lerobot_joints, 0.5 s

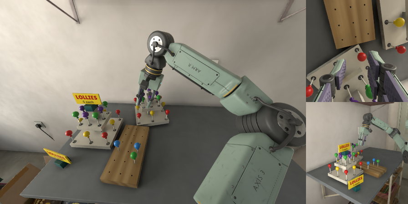R joints 33 111 -57 103 -57 98 -102, 587 229 214, -2 29 -96, -9 95 29, 34. Torso joints 580. Base. Camera 238 35 471, 77 33 -54, 39 -92 0
{"j1.pos": 33.2, "j2.pos": 110.8, "j3.pos": -57.4, "j4.pos": 102.7, "j5.pos": -56.7, "j6.pos": 97.8, "j7.pos": -102.0, "grip.pos": 28, "t1.pos": 580.4, "forward.pos": 0.0, "left.pos": 0.0, "turn_left.pos": 0.0}

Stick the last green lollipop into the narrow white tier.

{"j1.pos": 42.9, "j2.pos": 106.6, "j3.pos": -49.9, "j4.pos": 126.4, "j5.pos": -51.2, "j6.pos": 92.3, "j7.pos": -88.8, "grip.pos": 28, "t1.pos": 580.8, "forward.pos": -0.2, "left.pos": 0.1, "turn_left.pos": 0.0}
